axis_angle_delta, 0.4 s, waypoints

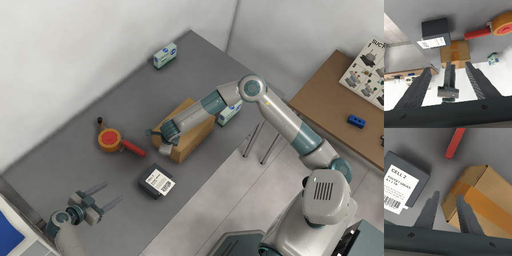R 687 -10 165, 19 -10 -98, 44 -88 18, 37. L 685 302 250, 0 -85 -53, 100 0 0, 74. Base. Camera 222 552 1574, 27 -44 -86, -77 -63 8

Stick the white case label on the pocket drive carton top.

right position: -6.9 4.1 -2.5; rotation: -0.37 -0.44 0.82 31.8; gripper: 3.4
base: 0.0 0.0 0.0
